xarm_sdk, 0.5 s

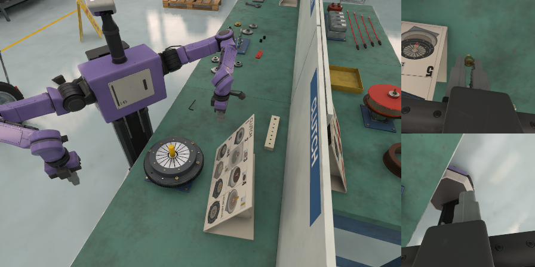R 400 -369 211, -1 1 -100, -20 -98 0, 0. L 431 283 172, 0 1 -100, -65 76 0, 12. Base. Camera 1044 -258 927, -57 39 -73, 59 81 -2
right.set_servo_cartesian([399.8, -369.5, 211.0, -179.8, 0.5, -11.7])
right.set_gripper_position(0)
left.set_servo_cartesian([430.8, 282.5, 172.2, 179.8, 0.4, -139.2])
left.set_gripper_position(106)
base.move(0.0, 0.0, 0.0)

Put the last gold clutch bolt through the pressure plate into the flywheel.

right.set_servo_cartesian([399.8, -369.7, 210.9, -179.7, 0.5, -11.7])
left.set_servo_cartesian([428.1, 118.7, 194.3, 179.9, 0.0, -183.1])
left.set_gripper_position(0)
base.move(0.0, -0.1, 0.0)
